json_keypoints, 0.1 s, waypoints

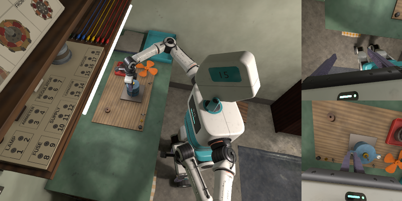R 486 -347 1003, 0 0 -100, -26 -97 0, 14. L 272 240 1080, 0 0 -100, 0 -100 0, 128. Base. Camera 484 462 2103, -10 -53 -84, -99 9 6
{"right": {"points": [486.1, -347.3, 1123.1, 490.2, -330.8, 1003.1, 481.5, -363.4, 1003.1]}, "left": {"points": [272.4, 240.2, 1200.1, 272.5, 166.2, 1080.2, 272.4, 314.2, 1080.1]}, "base": [0.0, 0.0, 0.000]}

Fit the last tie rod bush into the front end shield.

{"right": {"points": [485.5, -346.7, 1118.1, 488.5, -337.5, 998.1, 483.2, -356.7, 998.1]}, "left": {"points": [272.2, 240.2, 1200.1, 272.3, 166.2, 1080.1, 272.1, 314.2, 1080.1]}, "base": [-0.3, 0.0, 0.000]}
